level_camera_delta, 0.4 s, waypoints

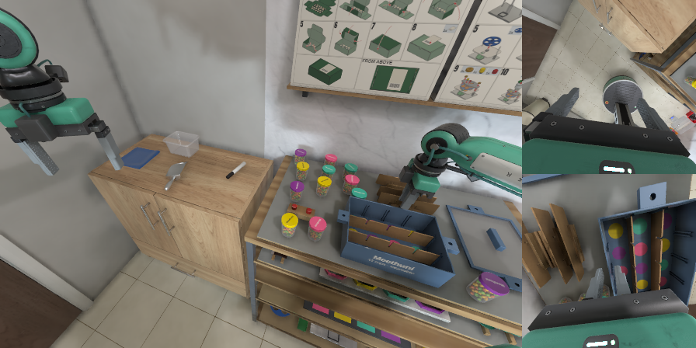R 432 457 424, 0 100 0, -35 0 -94, 21. L -342 241 319, 0 100 0, 99 0 13, 110. Base. Camera 574, 0 64 77, 100 0 0

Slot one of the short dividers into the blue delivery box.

R558514558500500500500 L500500500 B500500500
